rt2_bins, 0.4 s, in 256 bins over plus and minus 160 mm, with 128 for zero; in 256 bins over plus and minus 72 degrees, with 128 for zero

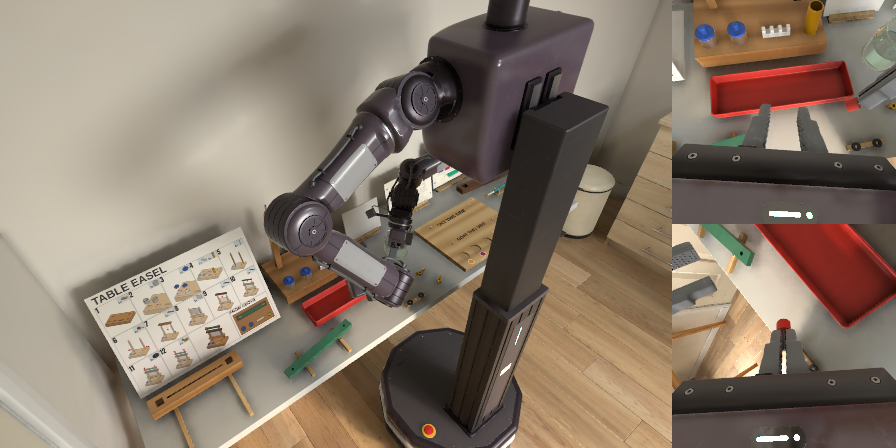R 170 166 880, -27 47 -84, 64 -56 -52, 4. L 154 289 907, 64 -13 -75, -23 -97 -2, 30. Base. Camera -461 732 1797, 64 -40 -66, -58 -82 -7

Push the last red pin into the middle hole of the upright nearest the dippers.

0 131 137 135 138 115 148 255 122 113 132 144 127 103 185 128 128 128
